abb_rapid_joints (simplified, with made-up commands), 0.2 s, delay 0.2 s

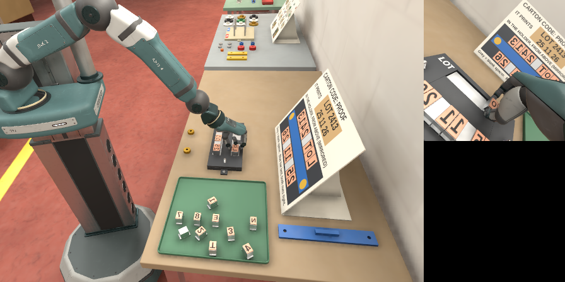R joints -79 58 88 -5 3, 171 647 37, -2 4 -100, 23 97 3, 11, tips 14 29 124, 15 65 125, 6 44 71. Torso joints 765. Base. Camera 885 461 671, -77 11 -63, 18 98 -5
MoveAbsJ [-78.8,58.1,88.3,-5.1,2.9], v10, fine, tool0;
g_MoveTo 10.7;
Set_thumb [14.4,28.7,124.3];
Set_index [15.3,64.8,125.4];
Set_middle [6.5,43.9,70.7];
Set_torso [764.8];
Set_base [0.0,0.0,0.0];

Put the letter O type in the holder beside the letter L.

MoveAbsJ [-78.7,58.3,88.0,-5.0,2.8], v10, fine, tool0;
g_MoveTo 14.4;
Set_thumb [14.9,25.1,124.8];
Set_index [15.4,68.1,125.5];
Set_middle [6.4,43.8,70.5];
Set_base [-0.1,0.0,0.0];
